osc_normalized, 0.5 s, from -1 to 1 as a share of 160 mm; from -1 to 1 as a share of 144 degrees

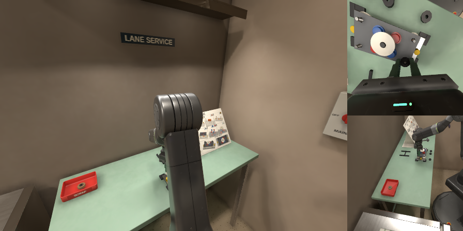R 494 228 59, 0 0 -100, -96 29 0, 25. Base. Camera -80 28 606, 90 27 -35, 29 -96 0

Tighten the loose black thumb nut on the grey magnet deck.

[0.000, 0.000, 0.000, 0.000, 0.001, -0.146, 0.28, 0.000, 0.000, 0.000]
